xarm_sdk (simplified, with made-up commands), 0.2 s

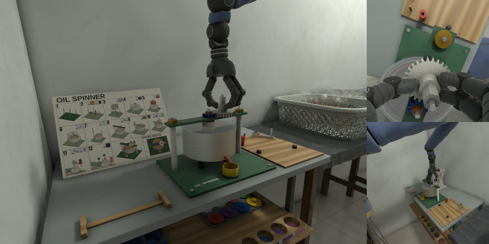R 745 -153 202, -7 0 -100, -99 11 7, 32, tips 0 -28 158, 15 26 160, -15 26 160. Base. Camera 348 505 353, 65 -72 -25, -75 -66 -4
arm.set_servo_cartesian([744.8, -153.2, 201.6, 175.9, -0.7, -96.0])
arm.set_gripper_position(177)
arm.move_thumb(0.0, -28.1, 158.1)
arm.move_index(15.2, 25.8, 159.7)
arm.move_middle(-15.2, 26.4, 160.1)
base.move(0.0, 0.0, 0.0)

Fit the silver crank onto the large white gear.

arm.set_servo_cartesian([745.3, -154.6, 229.9, 175.9, -0.7, -96.0])
arm.set_gripper_position(179)
arm.move_thumb(0.0, -28.0, 158.1)
arm.move_index(15.2, 26.0, 159.6)
arm.move_middle(-15.2, 26.4, 160.0)
